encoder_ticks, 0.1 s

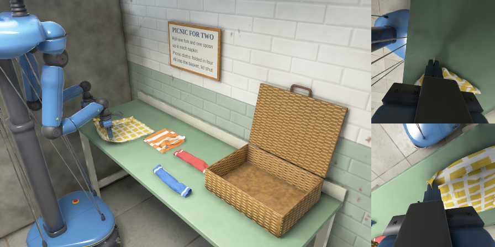R joints -10 -24 126 -1 -98 -151, 299 -179 887, 7 0 -100, 33 94 2, 2. L joints -14 -15 120 0 -105 111, 333 150 892, 0 0 -100, 99 12 0, 3. Torso joints 762. Base. Camera -360 -1646 1772, 58 67 -47, 74 -67 -3
1932,1780,3480,2040,928,333,2,1885,1883,3414,2051,849,3311,3,762,0,0,2048

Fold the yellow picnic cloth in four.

1931,1780,3480,2039,928,334,3,1886,1878,3408,2050,861,3412,4,762,0,0,2048
